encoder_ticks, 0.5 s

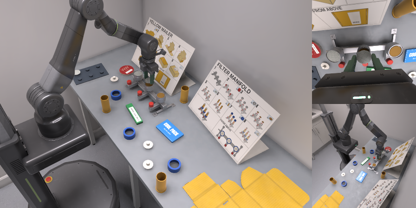R joints -7 46 82 0 53 6, 593 1 124, 0 0 -100, 1 -100 0, 46. Torso joints 490. Base. Camera -38 -951 1087, 41 57 -71, 82 -58 0
1968,2567,2978,2050,2649,2122,46,490,0,0,2048

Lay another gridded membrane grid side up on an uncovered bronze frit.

1966,2568,2981,2048,2644,2125,45,490,0,0,2048
